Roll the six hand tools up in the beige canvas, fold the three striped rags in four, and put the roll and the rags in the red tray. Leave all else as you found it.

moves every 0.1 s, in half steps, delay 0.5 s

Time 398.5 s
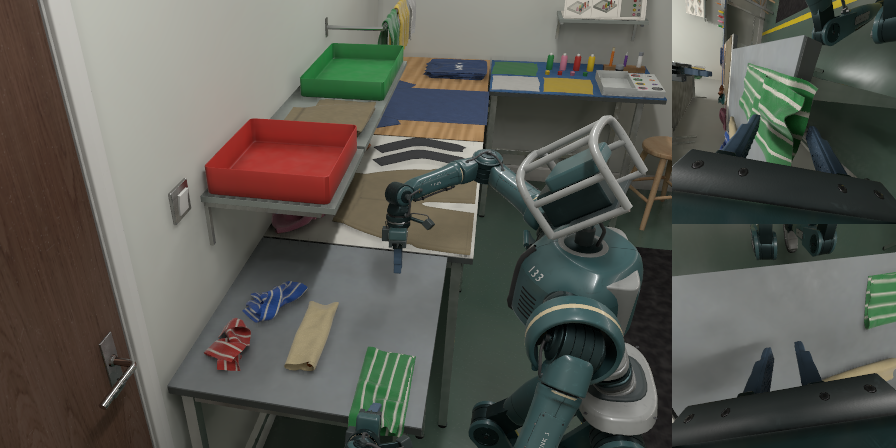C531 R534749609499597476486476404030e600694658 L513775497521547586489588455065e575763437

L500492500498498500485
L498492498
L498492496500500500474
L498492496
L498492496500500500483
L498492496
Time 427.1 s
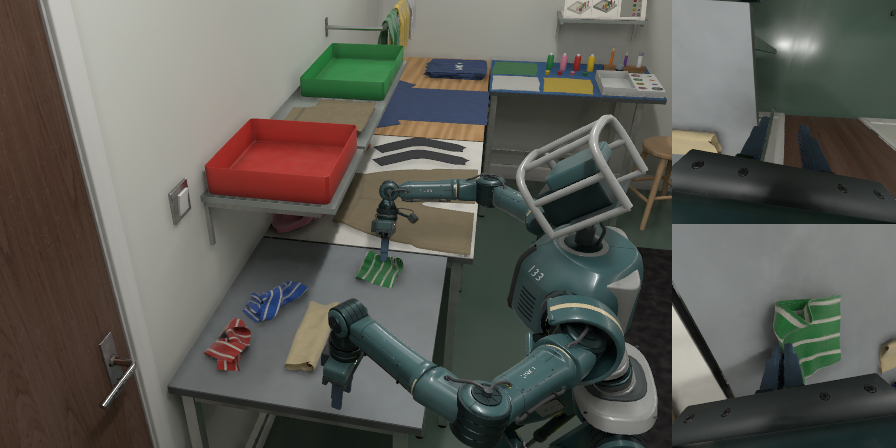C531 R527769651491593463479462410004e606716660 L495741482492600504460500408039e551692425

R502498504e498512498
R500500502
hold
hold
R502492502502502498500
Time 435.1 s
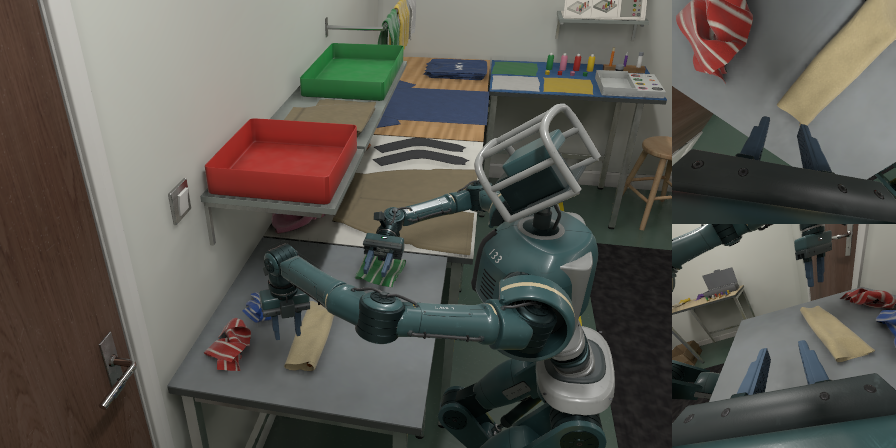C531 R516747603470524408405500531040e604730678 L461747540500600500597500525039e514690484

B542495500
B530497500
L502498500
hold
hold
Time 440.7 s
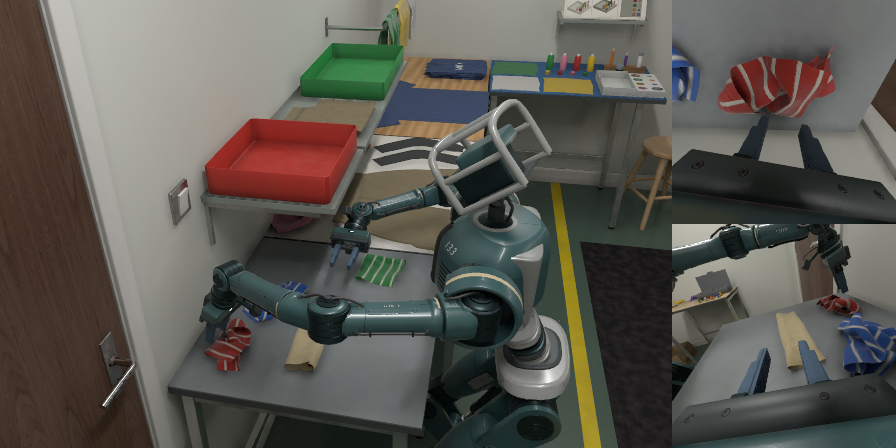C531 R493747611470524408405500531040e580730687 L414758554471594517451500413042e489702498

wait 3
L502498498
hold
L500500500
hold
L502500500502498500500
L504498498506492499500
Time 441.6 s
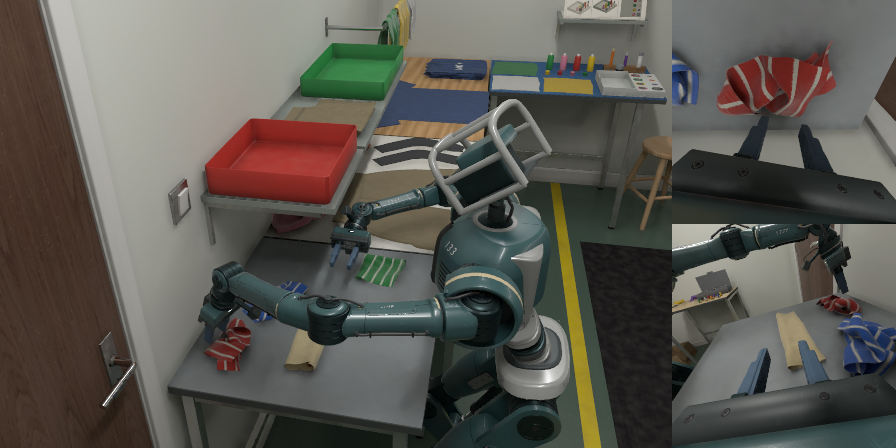C531 R493747611470524408405500531040e580730687 L414759555471594518448500415042e489703498

L508496497508488499500
L511494495512482497500
L513492491516478498500
L515492492518476498500
L517492492520474498500e507490459
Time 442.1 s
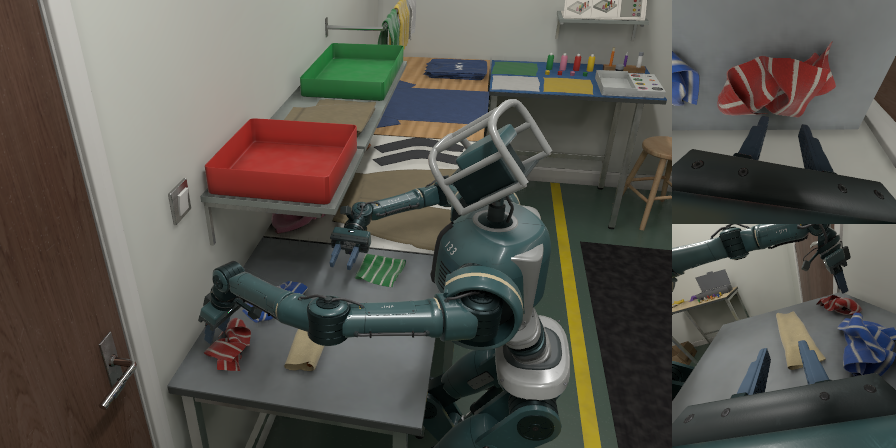C531 R493747611470524408405500531040e580730687 L414758555470594518448500414042e489703497

L517492494521474496500e511490459
L517490492519474496500e511500461
L515492492519474496500e510498465
L515492492520474498500e513498461
L515490492520472498500
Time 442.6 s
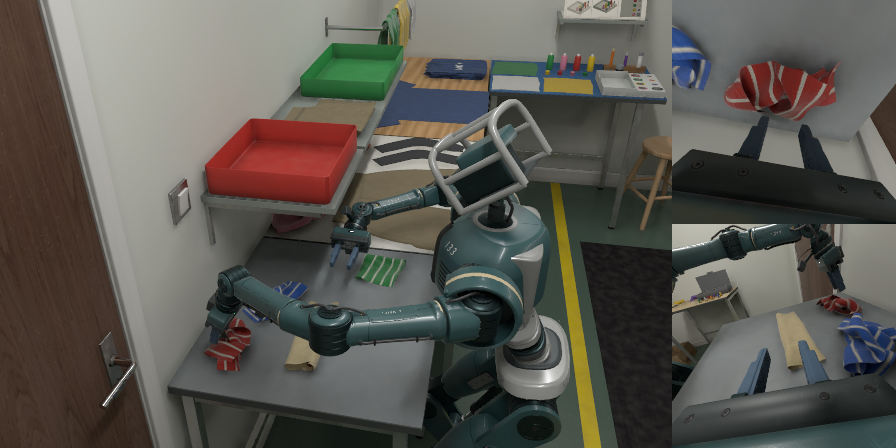C531 R493747611470524408405500531040e580730687 L417757553468592524464512407042e490702489

L515490492519472496500
L515490492519474496500
L515492492520474498503
L515494490520474498500
L513500489519474496500
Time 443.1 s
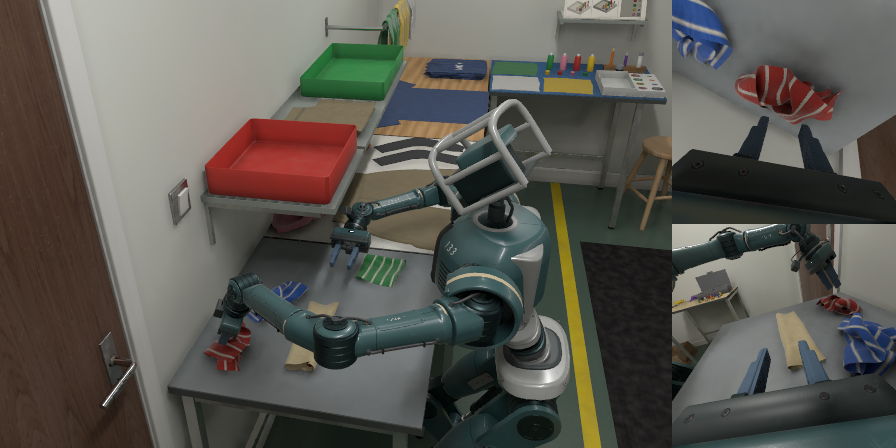C531 R493747611470524408405500531040e580730687 L422754551463587533489531406042e493701478

L511504491519474496500
L509508491520474498500
L507510489520472498500
L507510489519472496500
L507510491519474496500
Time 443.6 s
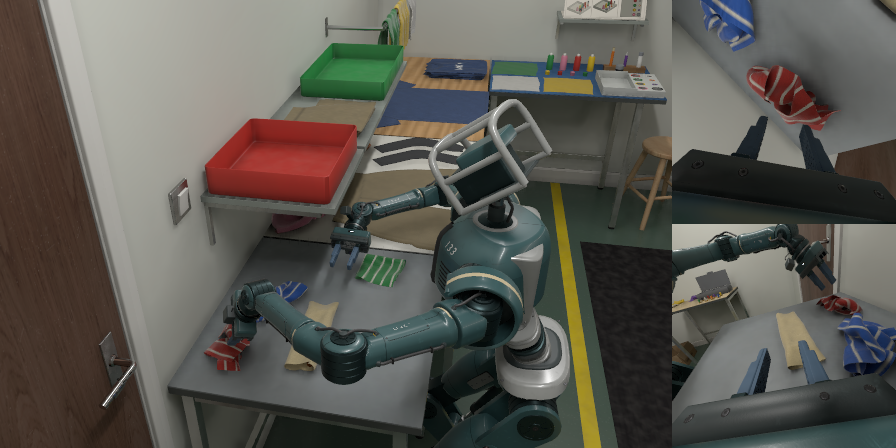C531 R493747611470524408405500531040e580730687 L426752548456581538514548413045e497701468

L507512491520474498500
L507512489520472498500
L509510489518474498500
L507510489518474498500
L505516491518476498500
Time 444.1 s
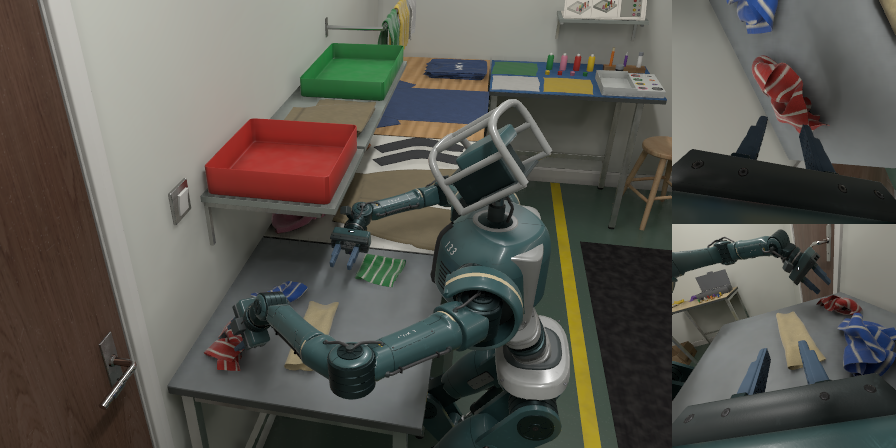C531 R493747611470524408405500531040e580730687 L429754545449576540536562430045e500704462

L501522492514480498500
L498524498508486497500
L494524501504494498500
L494518503
hold
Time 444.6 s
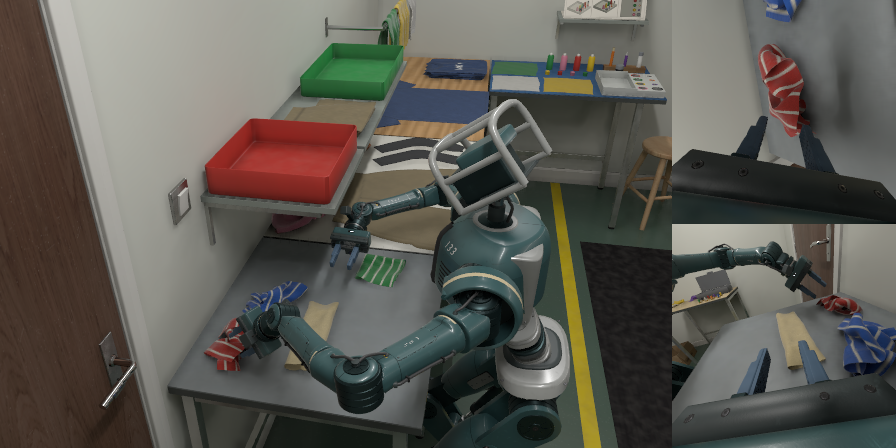C531 R493747611470524408405500531040e580730687 L431757542440569540552572454045e504708457

hold
hold
hold
L496500502
L494502503
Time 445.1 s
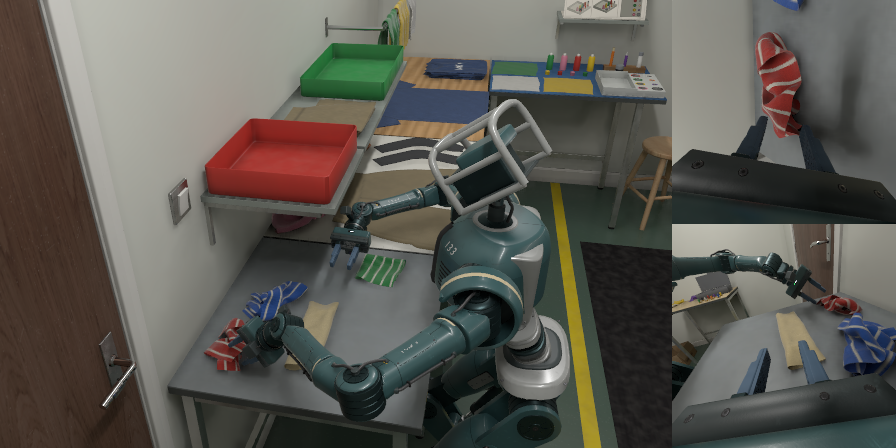C531 R493747611470524408405500531040e580730687 L430763542437567539558574465045e504713458

L491502505
L491502507e493494509
L491502507500500502500
L491502505
L491502505
L489500507
L489502507
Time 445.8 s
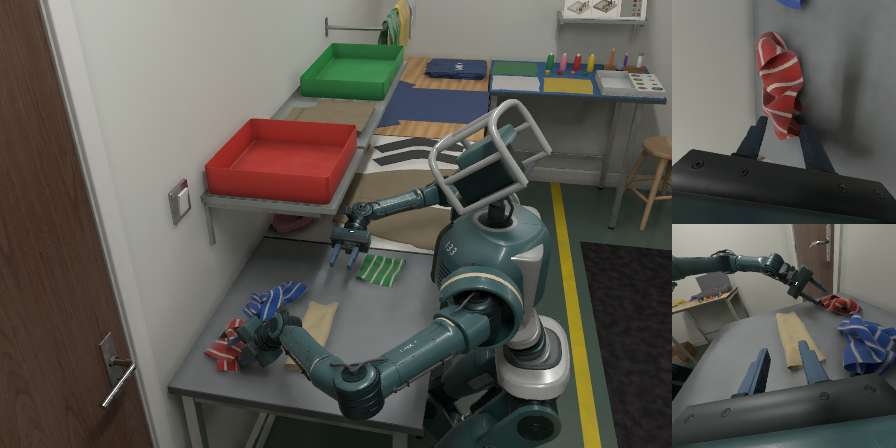C531 R493747611470524408405500531040e580730687 L429763542437567539557574465045e503713459

L491504505
L491504505
L491504505
L493504505
L491506505
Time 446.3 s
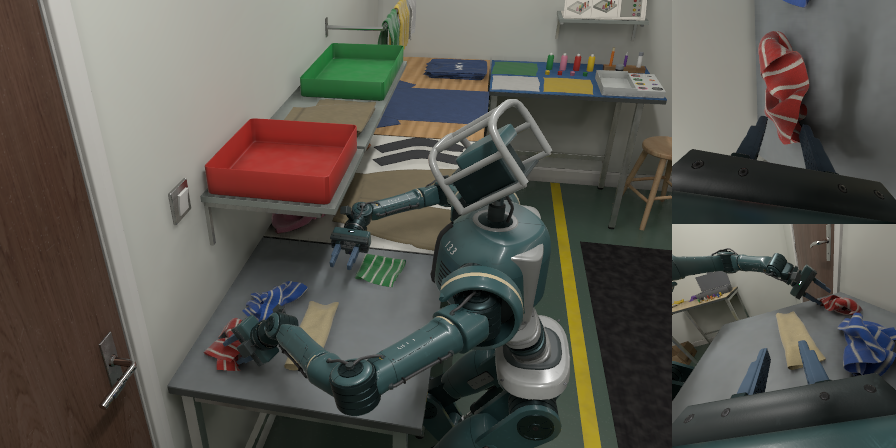C531 R493747611470524408405500531040e580729687 L426764544436567539557574465045e501712461

L491506505
L494504503
hold
L498500500500500500497
hold
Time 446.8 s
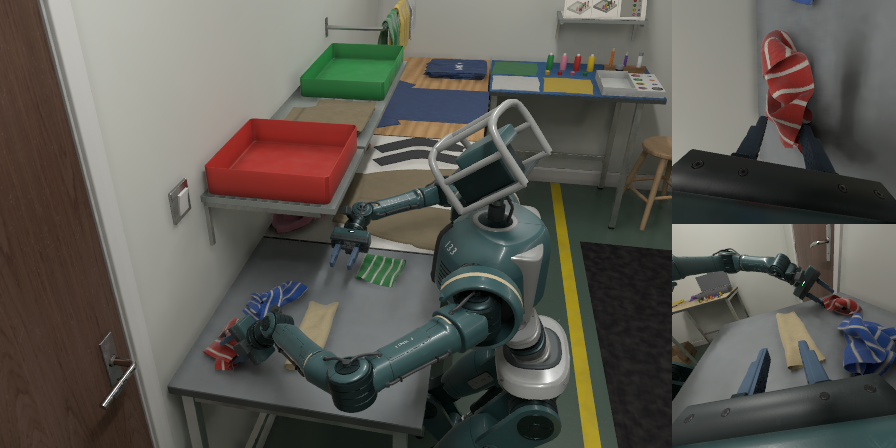C531 R493747611470524408405500531040e580729687 L424764546436567539557575465045e500713463

hold
hold
hold
L500498502500500500497
L500494502500500500490
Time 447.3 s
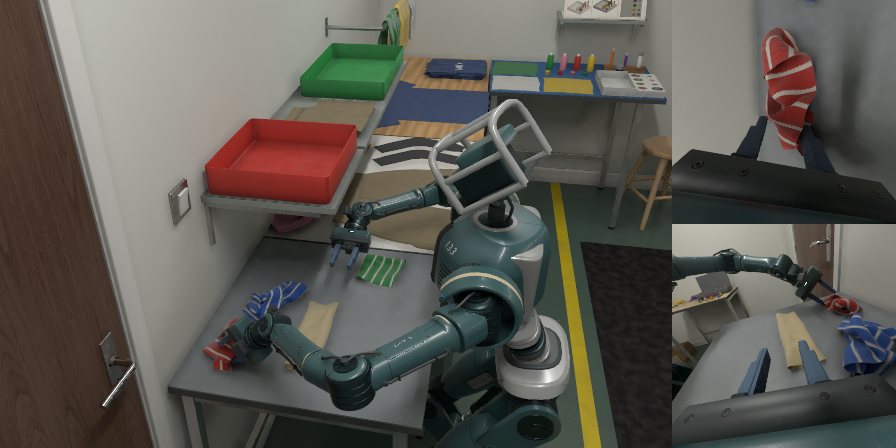C531 R493747611470524408405500531040e580729687 L422765547436567539557574465045e499713465

L498492502500500500490
L498490502500500498490
L498490502
L500492500
hold
L500500500
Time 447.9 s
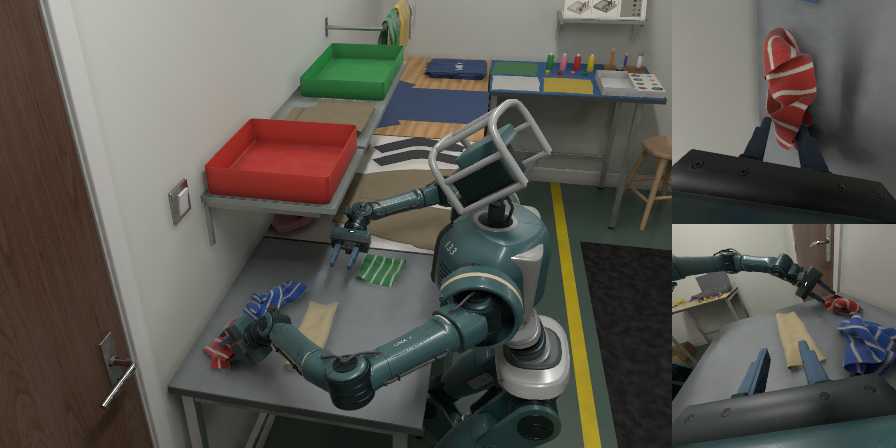C531 R493747611470524408405500531040e580729687 L422765547436567539557575465033e499713465

hold
hold
hold
hold
L498500500
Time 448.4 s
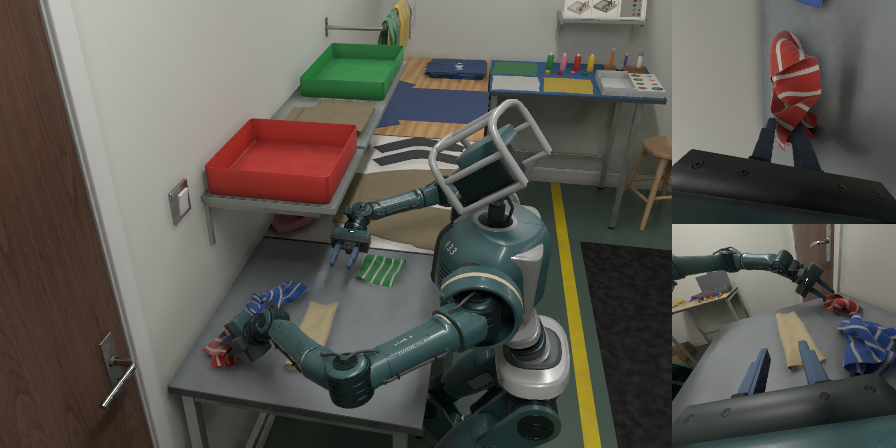C531 R493747611470524408405500531040e580729687 L422763547437567539557574465023e499712465

L496498498
L496496498
L495496495
L493496495500500502500
L492496497
L492498499
L494500501500500500497
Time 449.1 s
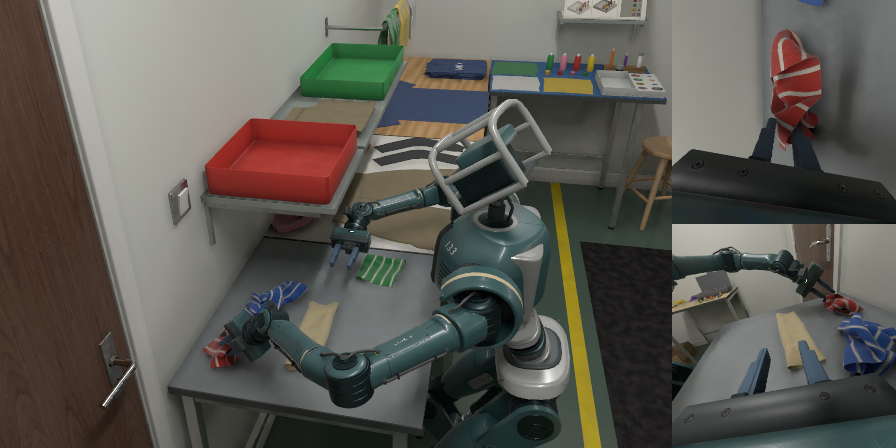C531 R493747611470524408405500531040e580729687 L421763547437567539557574465023e499712465

L496502502
hold
hold
L500500500
hold
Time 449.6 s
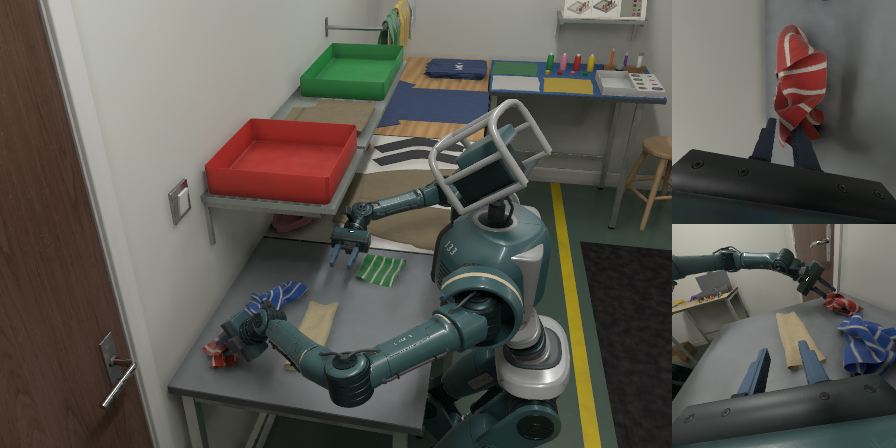C531 R493747611470524408405500531040e580729687 L420762546436567539557575465023e499712466

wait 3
L500502500500500500493
L502504498500500500488
L504506496
L504506496500500500495
L502506498
L502504500
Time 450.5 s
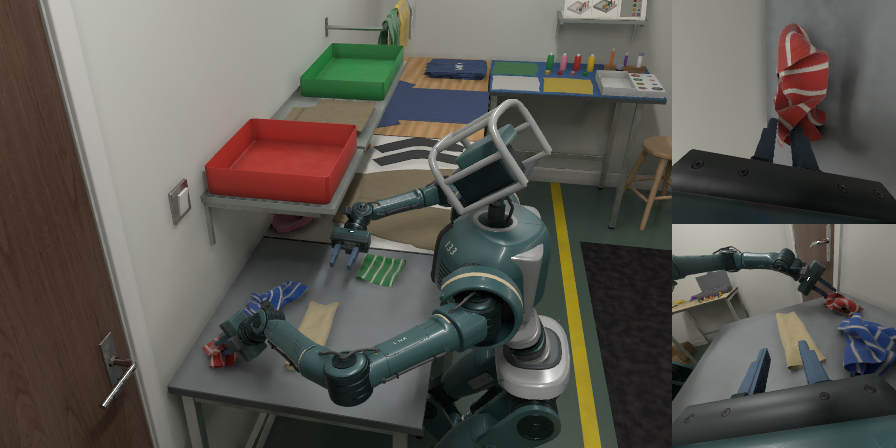C531 R493747611470524408405500531040e580729687 L419762546436567539557574465018e498712466

hold
hold
hold
hold
hold
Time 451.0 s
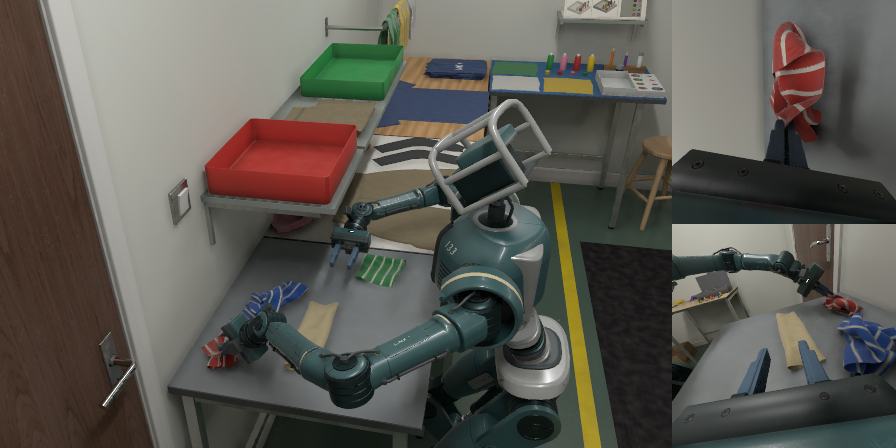C531 R493747611470524408405500531040e580729687 L420763546436567539557574465002e499712465

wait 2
L502496498500500498500
L502490496498498496500
L504486496497496494500
L506484497497496492500
L504480496497494492500
L505476495495494491500
L507474495495494491500
L507474495495494491500
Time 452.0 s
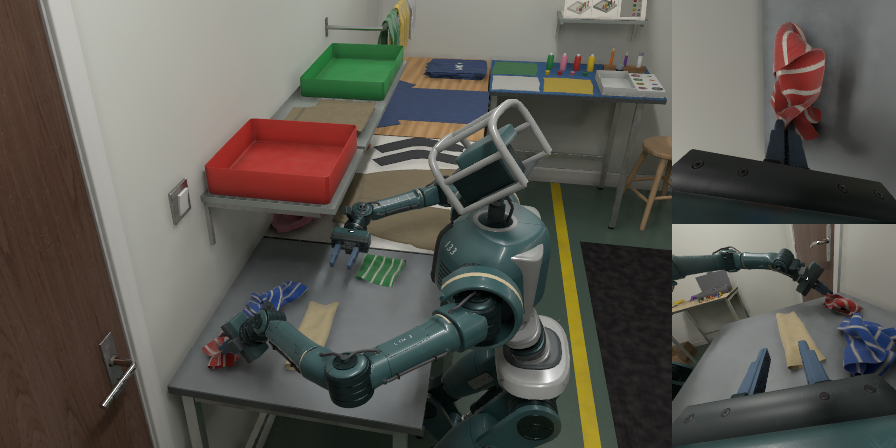C531 R493747611470524408405500531040e580729687 L420762545437568537559573465002e499712465

L507478495495494491500
L505480495497494492500
L504486496499496494500
L502490498498498496500
L500496500498498498500
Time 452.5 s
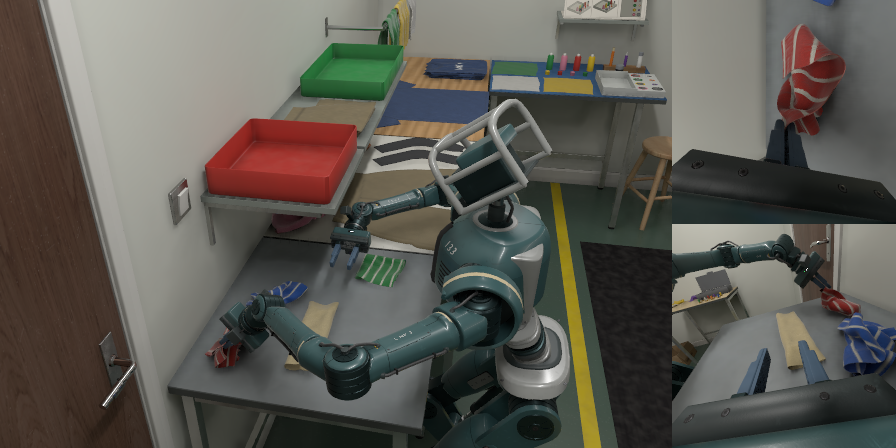C531 R493747611470524408405500531040e580729687 L422756544441575531566567466002e498708466

Le500492502
hold
hold
hold
hold
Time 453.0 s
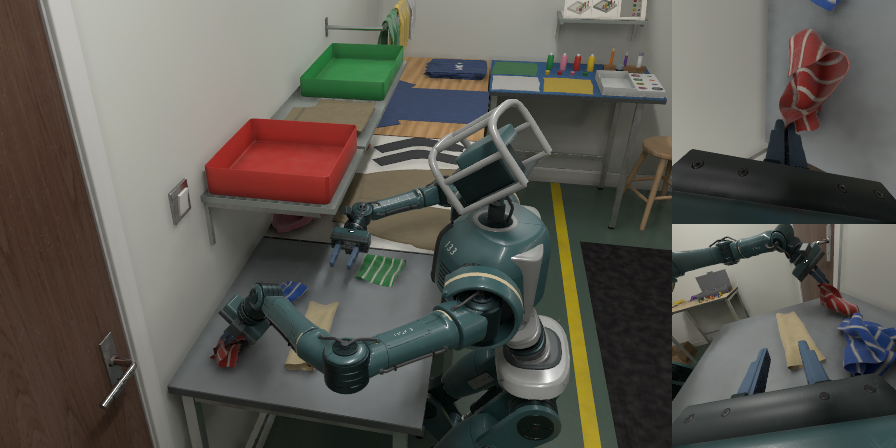C531 R493747611470524408405500531040e580729687 L423752543444579527571562466002e498705467

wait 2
L504488500498498498500
L508474499498496496500
L510460501496494496500
L512450501495492495500
L516442502495492495500
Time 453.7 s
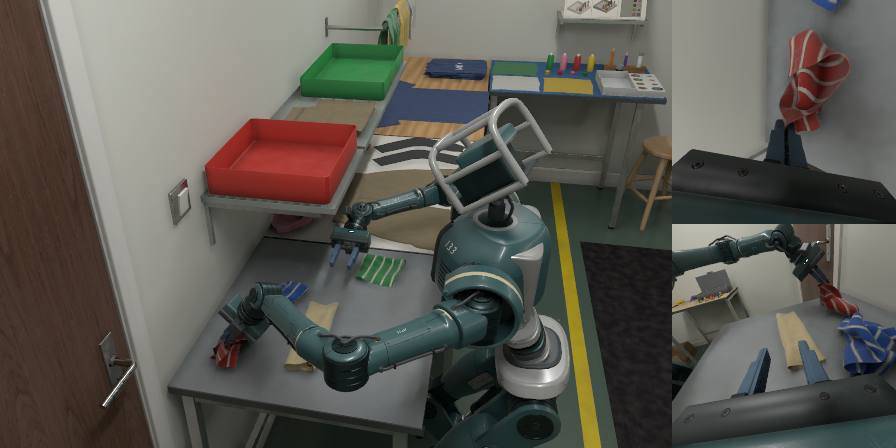C531 R493747611470524408405500531040e580729687 L423752543444579527571562467002e497704467

L518438502495490493500
L518434502495490493500
L518434502495490493500
L518434502495490493500
L518434502495490493500
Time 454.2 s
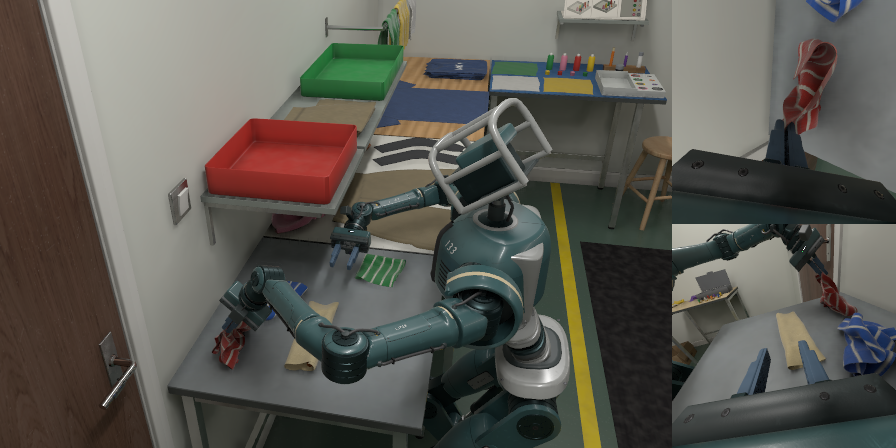C531 R493747611470524408405500531040e580729687 L426742543446581522575558468002e497700468

L520436502495490491500
L526438505493492491500
L528438505493492489500
L532440506493492489500
L532440506493492489500
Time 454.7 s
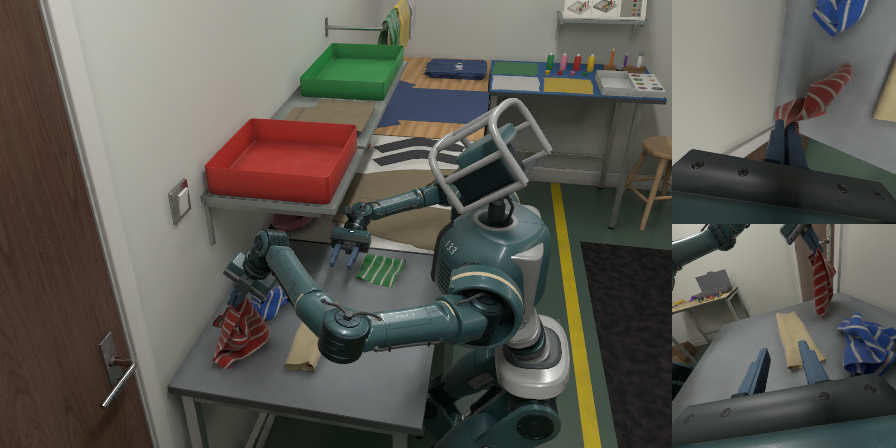C531 R493747611470524408405500531040e580729687 L431724544449585513581552473002e496690472

L532440506493492489500
L532438506493492489500
L534440506493492489500
L538442506493492487500e518458536
L541446507494492485500e526448535
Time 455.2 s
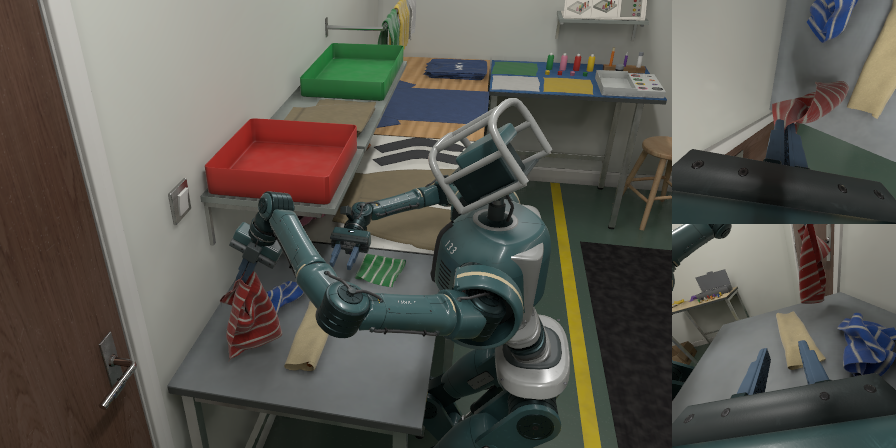C531 R493747611470524408405500531040e580729687 L438707545456590503587543477002e496681479

L551452510492492483500e528444535
L559460511490492479500e528444537
L563466511491492477500e530450538
L563468513491490477500e530456538
L559472513490492479500e528462535
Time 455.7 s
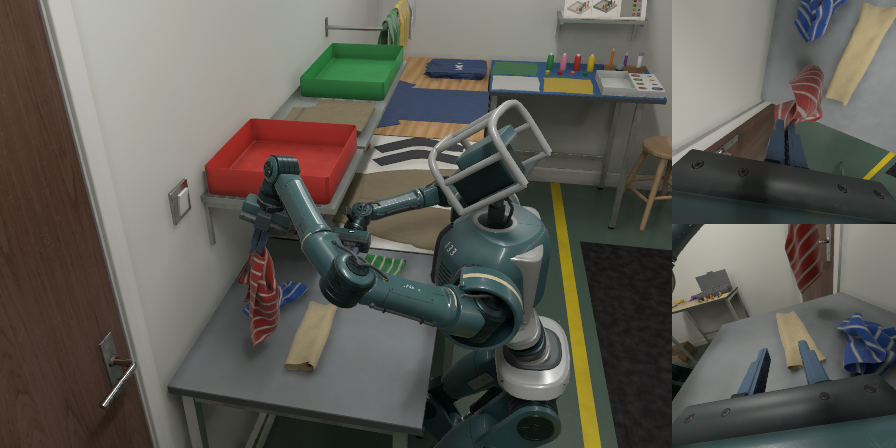C531 R493747611470524408405500531040e580730687 L448691546467594495593531481002e499670488

L551476510492494481500e535458532
L540482507494494483500e537462528
L530484505495496487500e531470524
L516492504499498494500e517484512
hold
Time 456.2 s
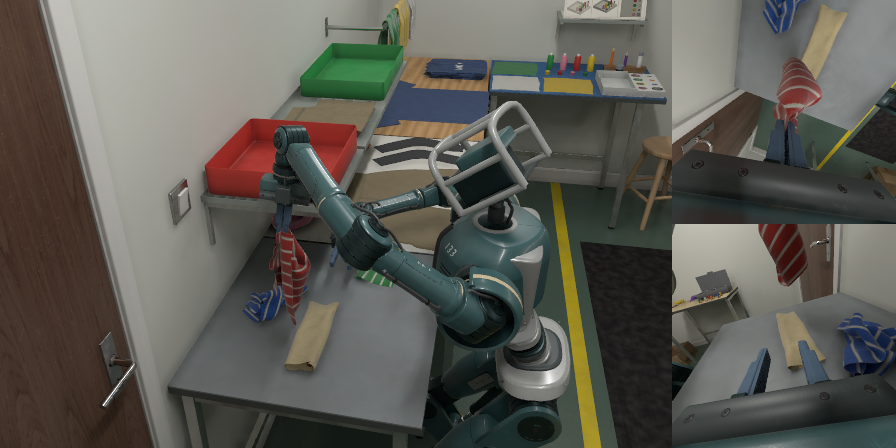C531 R493747611470524408405500531040e580730688 L464681549487598484599511487002e507656497

hold
hold
hold
hold
hold
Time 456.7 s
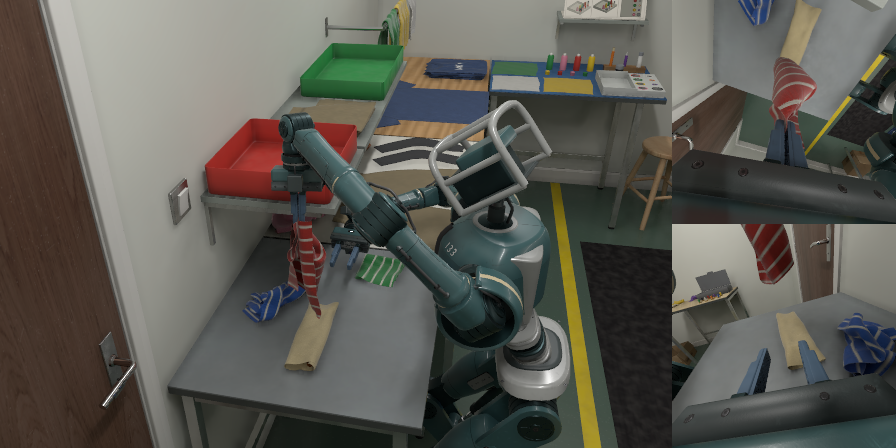C531 R493747611470524408405500531040e580730688 L473677551498598480600500490002e515647504

hold
hold
hold
hold
hold
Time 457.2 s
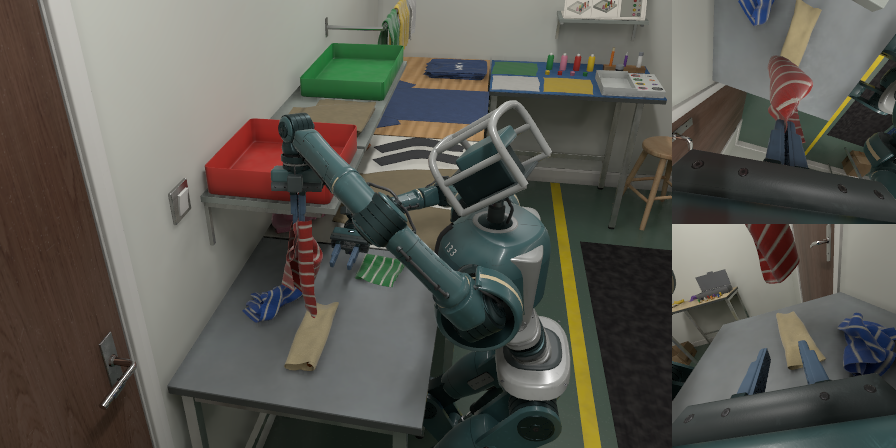C531 R493747611470524408405500531040e580730688 L472677551498598480600500490002e515647504

hold
hold
hold
hold
hold
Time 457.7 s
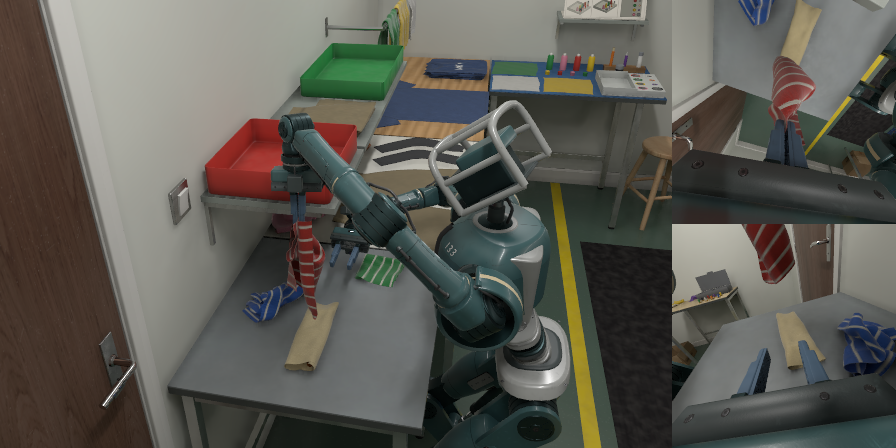C531 R493747611470524408405500531040e580730688 L472677551498598480600500490002e515647504

hold
hold
hold
hold
hold
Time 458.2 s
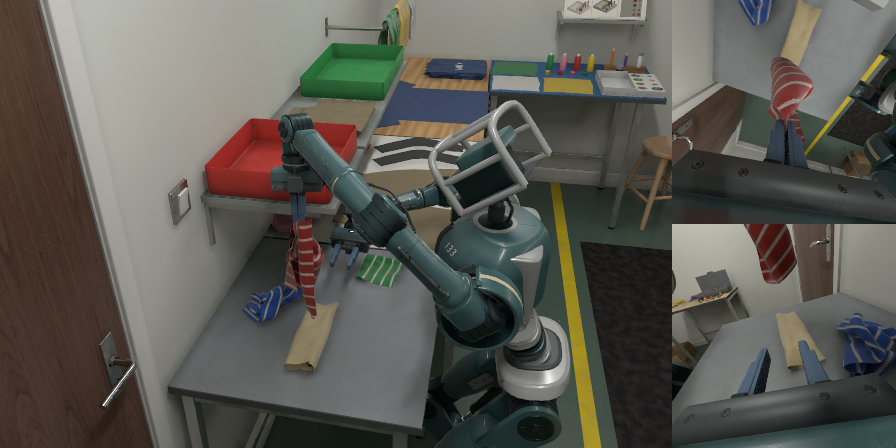C531 R493747611470524408405500531040e580730688 L472677551498598480600500490002e515647504

hold
hold
hold
hold
hold
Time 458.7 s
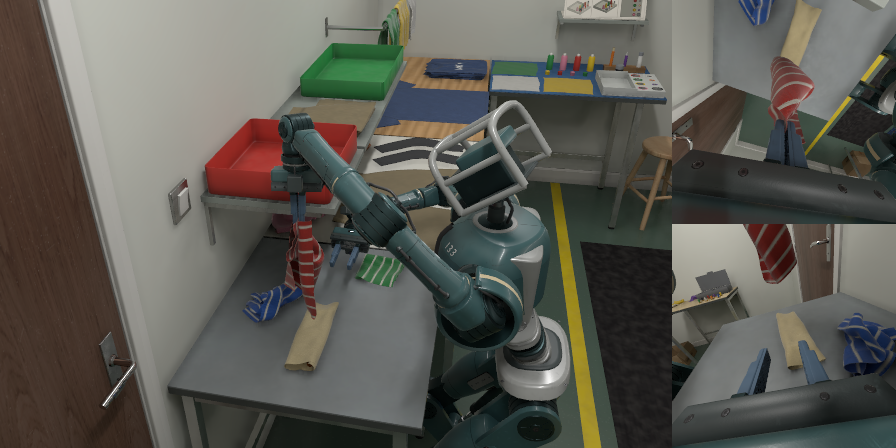C531 R493747611470524408405500531040e580730688 L472677551498598480600500490002e515647504

hold
hold
hold
hold
hold
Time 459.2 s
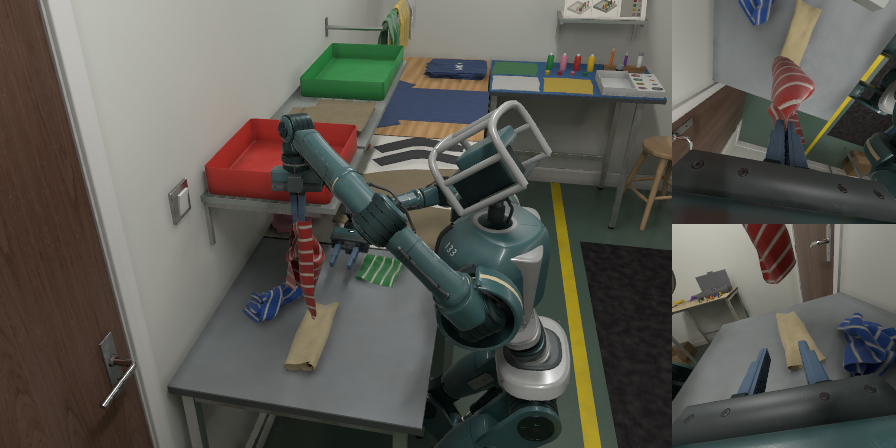C531 R493747611470524408405500531040e580730688 L472677551498598480600500490002e515647504

hold
hold
B499500500
B491503500
B476508499
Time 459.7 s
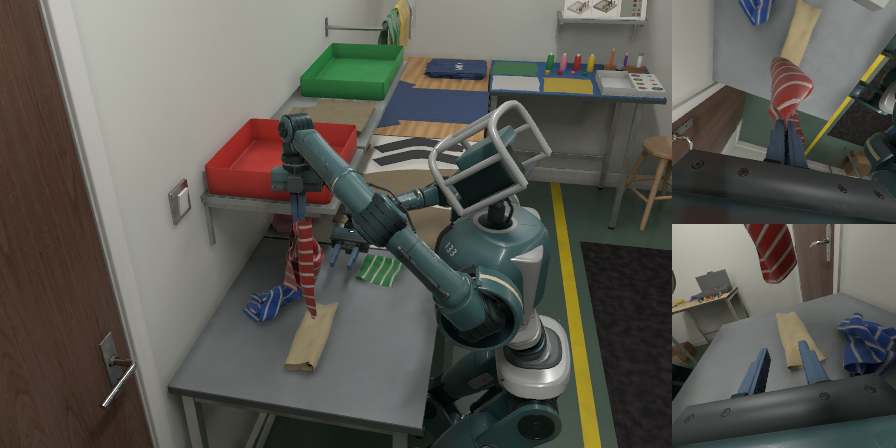C531 R493747611470524408405500531040e580730688 L472677551498598480600500490002e515647504

B462513499
B454515499
L502498498 B453515499
B461513499
B474508499
B490504500
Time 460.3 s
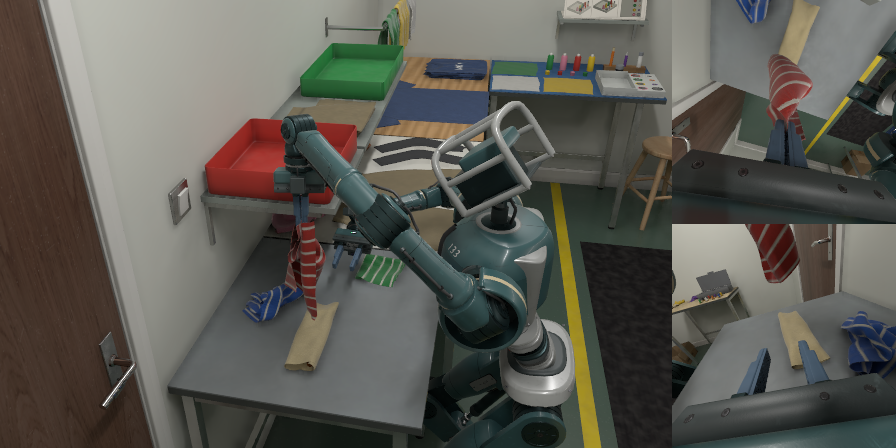C531 R497747609470524408405500531040e584730685 L476677549499598479600499490002e518647502

B497505500
B494510500
B487518500
B481525500
B478530500
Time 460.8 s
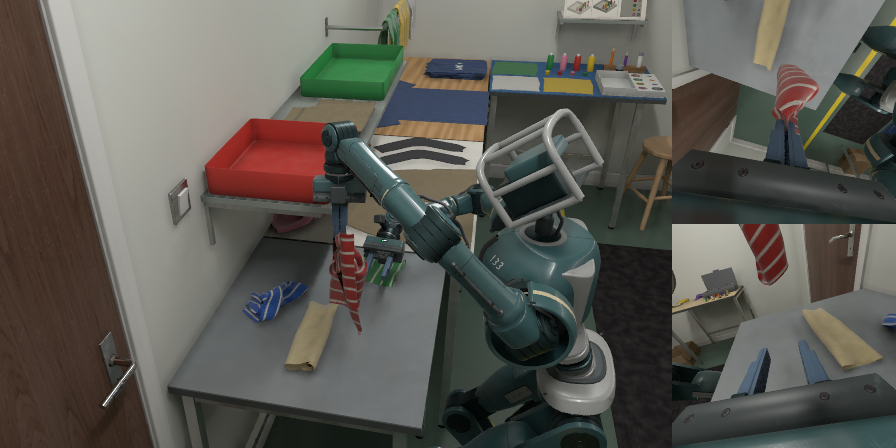C531 R517747597469524408405500532040e604730673 L497677536498598480599500490002e538647490

B476532500
B476532500
B477530500
B480527500
B483522500
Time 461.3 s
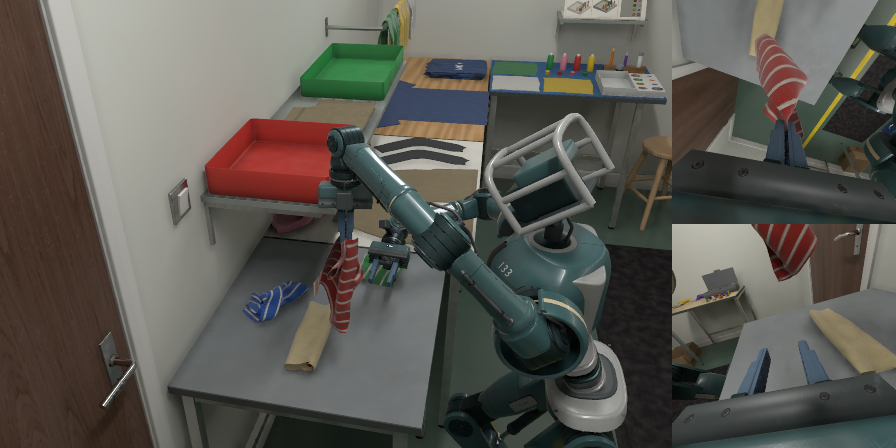C531 R521747589469524408405500532040e608730665 L500677528498598479599500490002e542647482

B488516500
B494508500
hold
hold
hold
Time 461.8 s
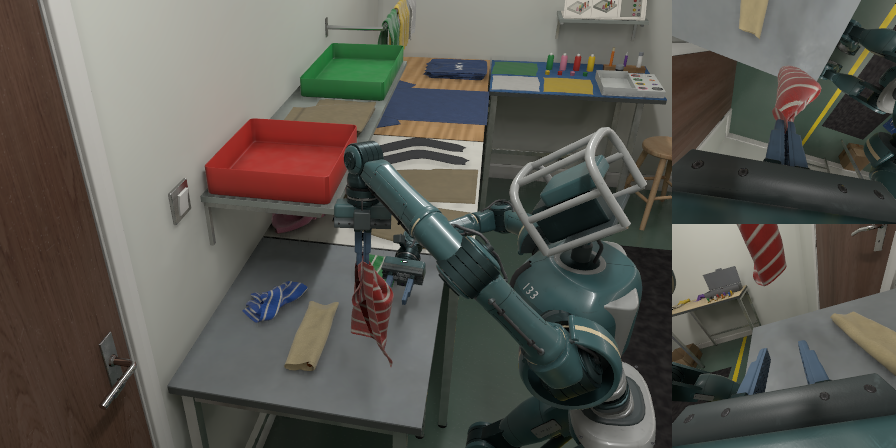C531 R529747569469524408405500532040e616730645 L508677509498598480599500490002e550647462

hold
hold
hold
hold
hold
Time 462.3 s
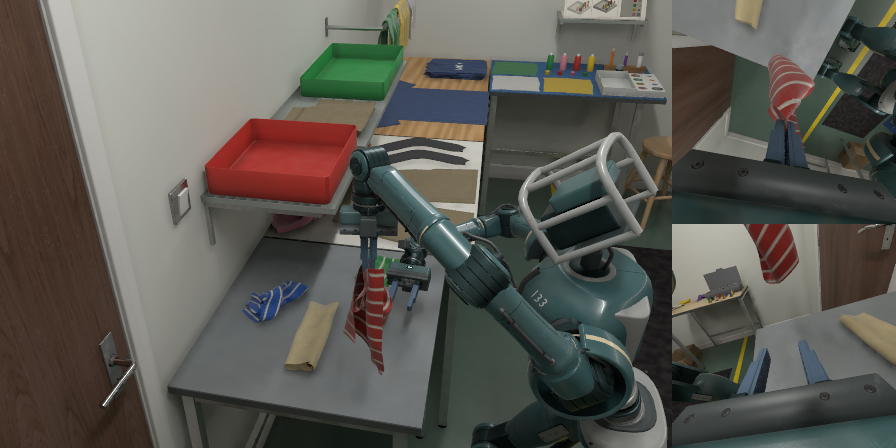C531 R531747564469524408405500532040e618730640 L510677504498598480599500490002e552647457

hold
hold
hold
hold
hold
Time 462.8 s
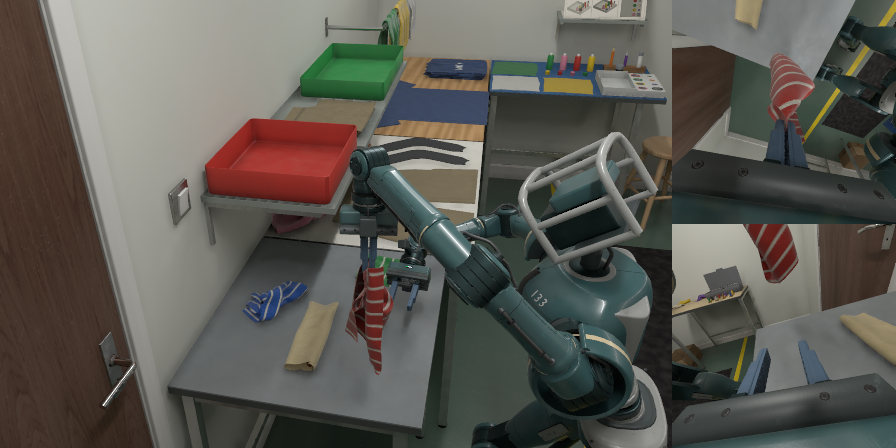C531 R531747564469524408405500532040e618730641 L510677504498598480599500490002e552647457

hold
hold
hold
hold
hold
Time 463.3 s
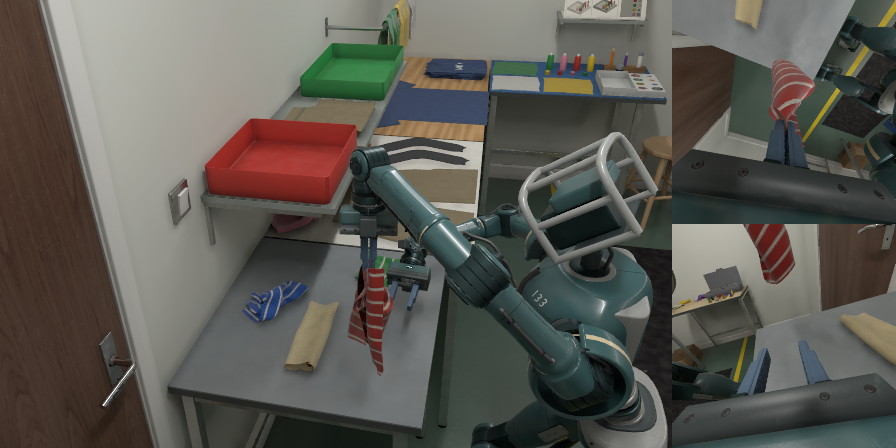C531 R531747564469524408405500532040e618730640 L510677504498598480599500490002e552647457

hold
hold
hold
hold
hold
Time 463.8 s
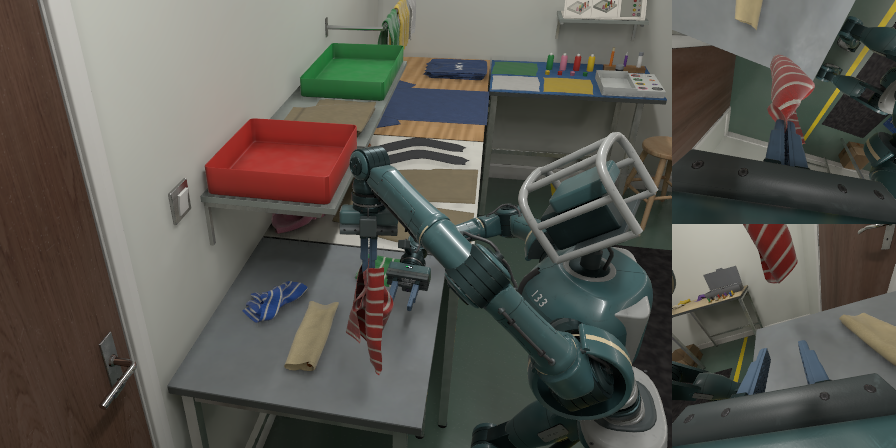C531 R531747564469524408405500532040e618730640 L510677504498598480599500490002e552647457

hold
hold
hold
hold
hold
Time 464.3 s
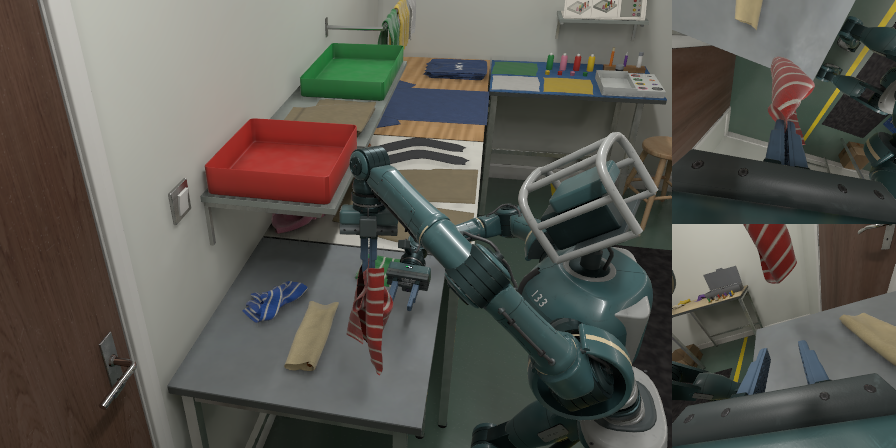C531 R531747564469524408405500532040e618730640 L510677504498598480599500490002e552647457

hold
hold
hold
hold
hold
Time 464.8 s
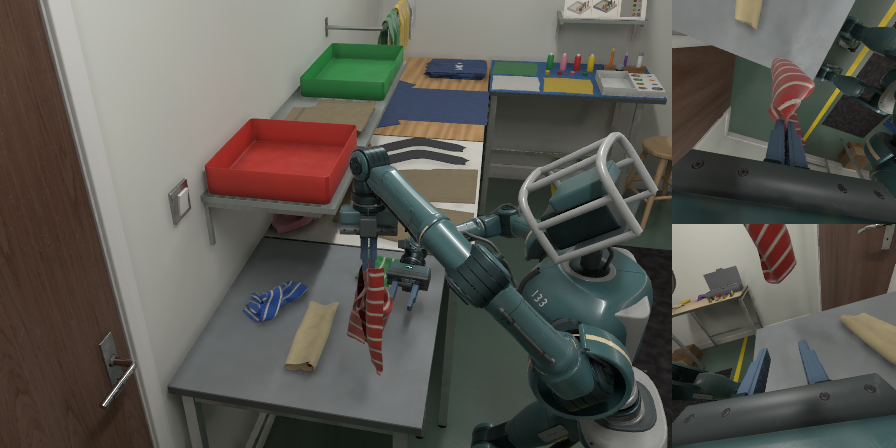C531 R531747564469524408405500532040e618730640 L510677504498598480599500490002e552647457

hold
hold
hold
hold
hold
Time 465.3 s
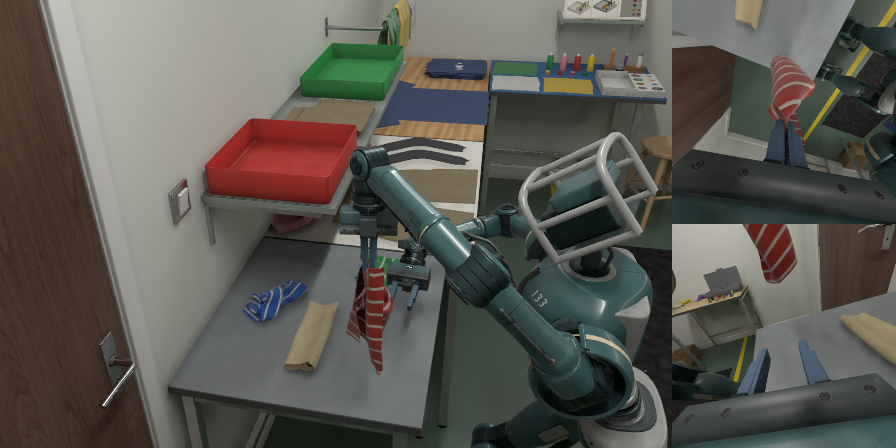C531 R531747564469524408405500532040e618730640 L510677504498598480599500490002e552647457

L500500502502494500500
L502502502502486502500
L502504502504478502500
L502504504506474503500
L501504506505470505500
